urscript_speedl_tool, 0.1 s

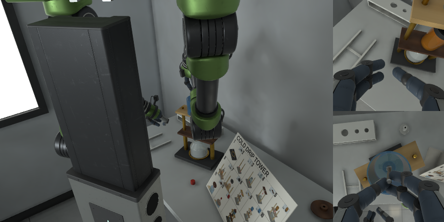R 70 589 1223, 15 98 9, 55 -1 -83, 0, tips 0 -7 145, 12 10 146, -12 1 145. L -96 719 1186, 28 82 50, 88 0 -48, 12, tips 0 15 145, 12 -14 146, -12 -14 147. Base. Camera 1690, -5 48 87, 100 10 0

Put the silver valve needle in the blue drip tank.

speedl(in_tool([0.000, 0.004, 0.011, 0.00, 0.00, 0.00]), a=5) # right
rq_move(255) # right
set_thumb([0.000, 0.000, 0.000]) # right
set_index([0.000, 0.000, 0.000]) # right
set_middle([0.000, 0.000, 0.000]) # right
speedl(in_tool([0.000, 0.000, 0.000, 0.00, 0.00, 0.00]), a=5) # left
rq_move(230) # left
set_thumb([0.000, 0.000, 0.000]) # left
set_index([0.000, 0.000, 0.000]) # left
set_middle([0.000, 0.000, 0.000]) # left
set_base([0.000, 0.000, 0.00])
